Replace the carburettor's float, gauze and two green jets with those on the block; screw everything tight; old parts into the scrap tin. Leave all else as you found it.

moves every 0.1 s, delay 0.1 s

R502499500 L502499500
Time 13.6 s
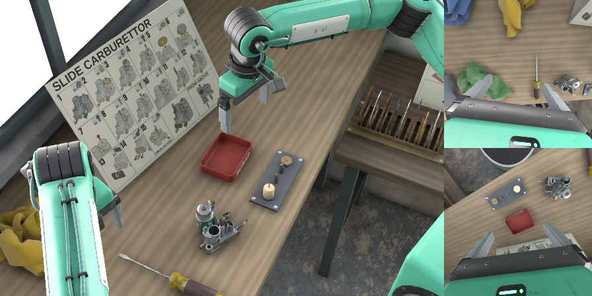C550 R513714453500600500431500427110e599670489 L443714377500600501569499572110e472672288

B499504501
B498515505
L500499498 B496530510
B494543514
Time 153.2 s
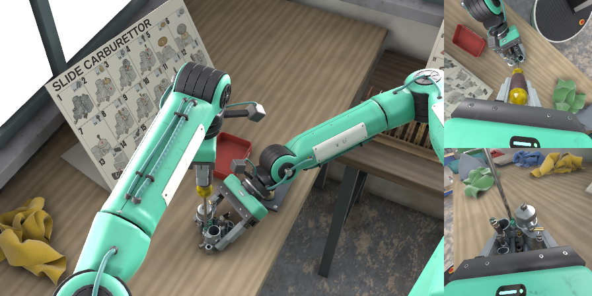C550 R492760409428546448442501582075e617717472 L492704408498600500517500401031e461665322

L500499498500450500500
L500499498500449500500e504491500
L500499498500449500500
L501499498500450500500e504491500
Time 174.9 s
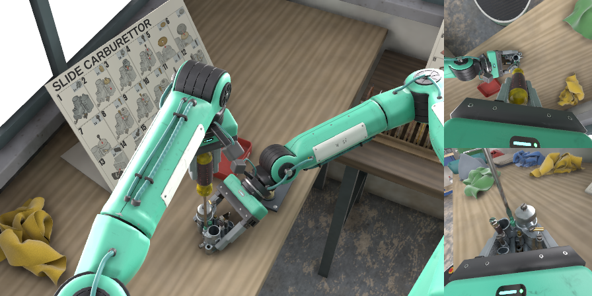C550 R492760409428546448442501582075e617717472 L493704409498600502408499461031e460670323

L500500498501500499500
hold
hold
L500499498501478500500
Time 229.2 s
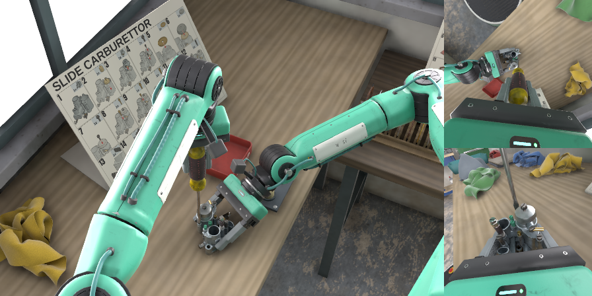C550 R492760409428546448442501582075e617717472 L489702411498600503403499477031e460672324

L500500498501500499500
hold
hold
L500499498500478500500e501495499
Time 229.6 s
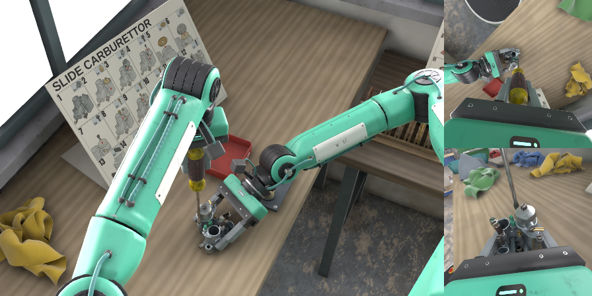C550 R492760409428546448442501582075e617717472 L489702410499600504403500477031e460672324

L500499498501455500500
L500499498501447500500e502492499
L499499498500447500500
L499499498500446500500e504491501
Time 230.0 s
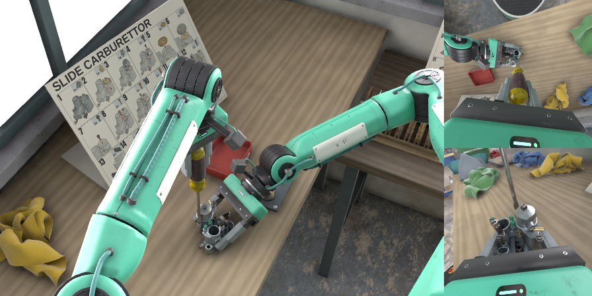C550 R492760409428546448442501582075e617717472 L489702410497600503435500424031e461668323

L500499498500446500500
L500499498500446500500e504491501
L501499498500446500500
L501499498500447500500e504492501
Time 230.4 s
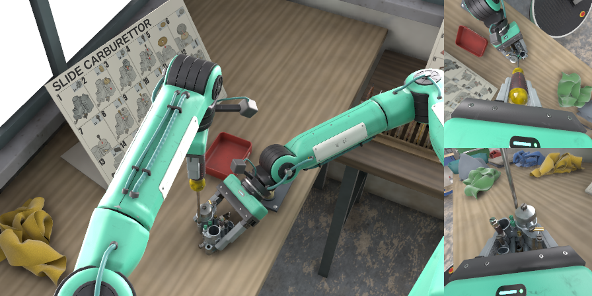C550 R492760409428546448442501582075e617717472 L489702410497600500510500401031e462664323

L501499498500447500500
L500499498500447500500e505490501
L500499498500446500500
L501499498500446500500
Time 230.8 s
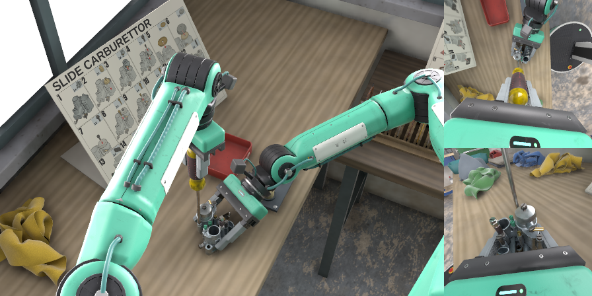C550 R492760409428546448442501582075e617717472 L489702410498600498579500438031e464660322

L501499498500447501500e504492500
L501499498500447500500e505488499
L500498498500451500500
L500496498500472500500
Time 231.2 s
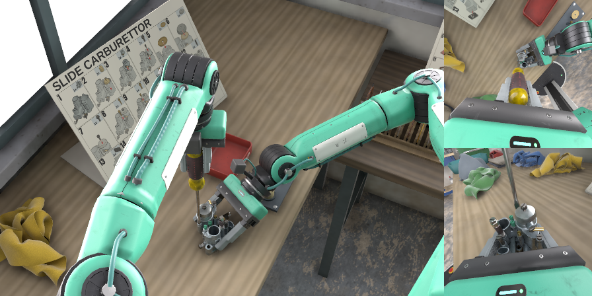C550 R492760409428546448442501582075e616717472 L489702410501600497599500513031e466655321

L500493498500499500500
L500494499500525501500
L500497499500543501500e499508505
L500499499500551500500
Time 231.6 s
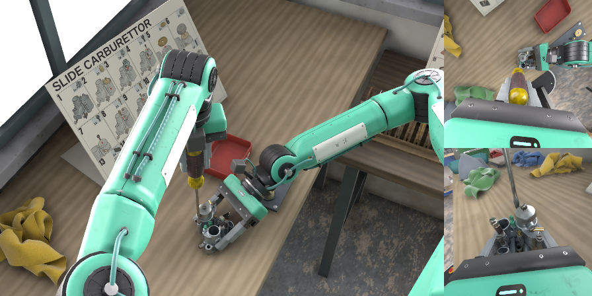C550 R492760409428546448442501582075e617717472 L489700410500600497600500503031e465656322

L500498498500552500500e497510503
L499499498500552500500
L500498498500553500500e497510503
L500499499500553500500
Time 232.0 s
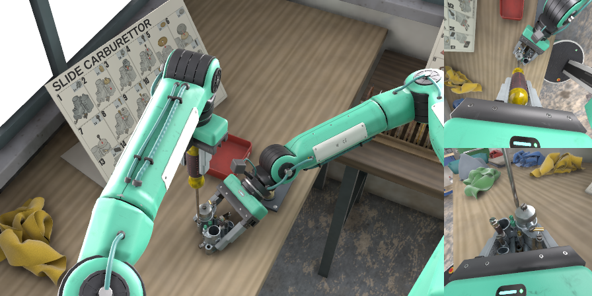C550 R492760409428546448442501582075e617717472 L489700410498600498573500431031e464661323

L500499499500552500500e496511502
L500500499500552500500
L500500499500552500500e497509501
L501500498500552500500
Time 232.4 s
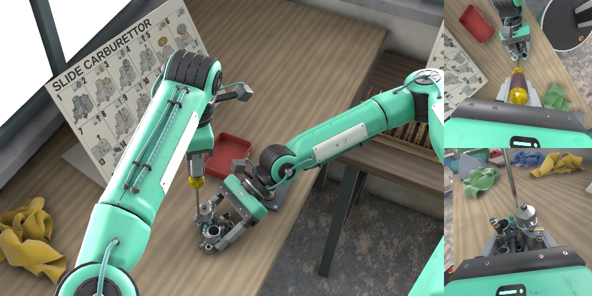C550 R492760409428546448442501582075e617717472 L489700410497600500502500400031e462665323

L501499498500553500500
L500500499500553500500e497510501
L500500499500552500500
L501500499500552500500
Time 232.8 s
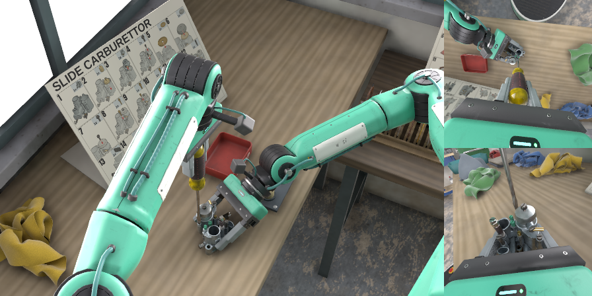C550 R492760409428546448442501582075e617717472 L489701410497600502431500428031e461669323

L501500498500549500500e497509500
L500500498500531500500
L500500498
L501501499
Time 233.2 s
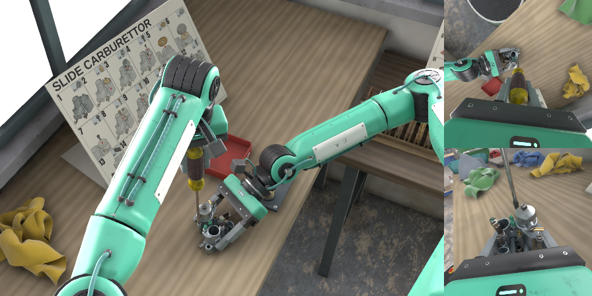C550 R492760409428546448442501582075e617717472 L489701410499600503403500477031e460671323

L502500500500500500500
L503500500
L503500500501500499500
L501501499
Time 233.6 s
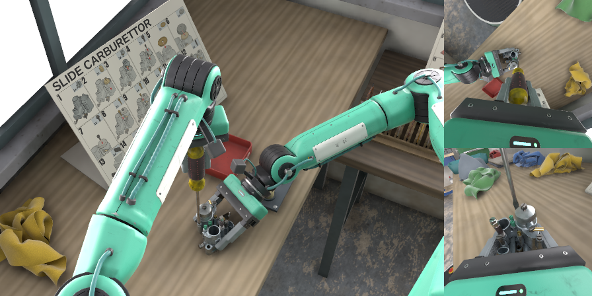C550 R492760409428546448442501582075e617717472 L489701411498600503403499477031e460671324

L499501498
hold
hold
hold
